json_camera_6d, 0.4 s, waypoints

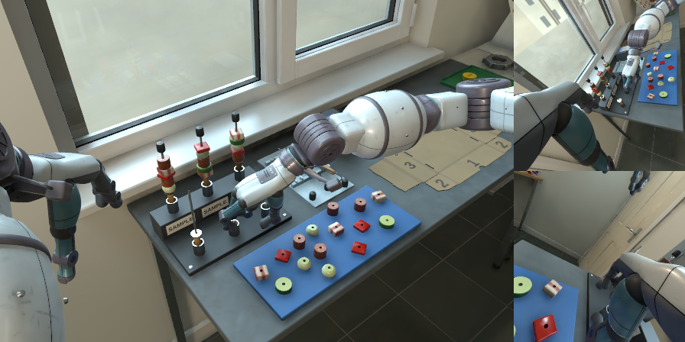R -20 124 979, -22 76 61, -92 5 -40, 33, tips 23 21 137, 24 95 138, 9 54 93. L -242 87 639, 3 78 62, -15 62 -77, 119, tips 22 14 152, 30 -130 154, 6 -130 154. Base. Camera 1576, -3 -78 -62
{"right": {"position": [-0.020, 0.124, 0.979], "rotation": [0.336, 0.644, -0.687, -0.916, 0.052, -0.399], "gripper": 0.033, "thumb": [0.023, 0.021, 0.137], "index": [0.024, 0.095, 0.138], "middle": [0.009, 0.054, 0.093]}, "left": {"position": [-0.242, 0.087, 0.639], "rotation": [0.988, 0.070, -0.140, -0.154, 0.619, -0.770], "gripper": 0.119, "thumb": [0.022, 0.014, 0.152], "index": [0.030, -0.130, 0.154], "middle": [0.006, -0.130, 0.154]}, "base": [0.000, 0.000, 0.000]}

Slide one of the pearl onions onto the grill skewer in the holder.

{"right": {"position": [0.022, 0.124, 0.988], "rotation": [0.028, 0.503, -0.864, -1.000, 0.017, -0.022], "gripper": 0.033, "thumb": [0.023, 0.021, 0.137], "index": [0.024, 0.094, 0.138], "middle": [0.009, 0.054, 0.093]}, "left": {"position": [-0.242, 0.087, 0.639], "rotation": [0.988, 0.070, -0.140, -0.154, 0.619, -0.770], "gripper": 0.119, "thumb": [0.022, 0.014, 0.152], "index": [0.030, -0.130, 0.154], "middle": [0.006, -0.130, 0.154]}, "base": [0.000, 0.000, 0.000]}
